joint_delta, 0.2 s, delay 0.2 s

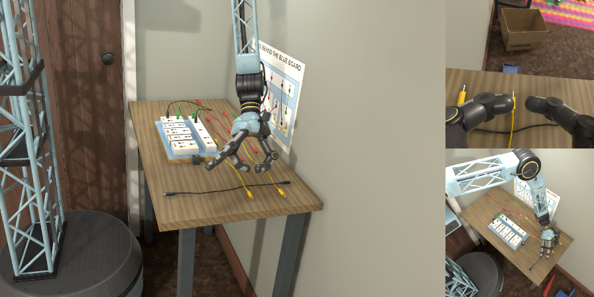R joints 20 85 -6 84 -89 37 -120, 609 -453 83, -10 -69 -72, -99 -4 17, 14, tips 0 -20 157, 30 122 159, 0 17 160, -30 122 159. Torso joints 900. Camera 265 -1342 616, 24 86 -44, 97 -23 8

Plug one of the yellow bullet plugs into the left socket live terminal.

R489569484441461495553500t500500500i500503497m500499500r500503498 T501
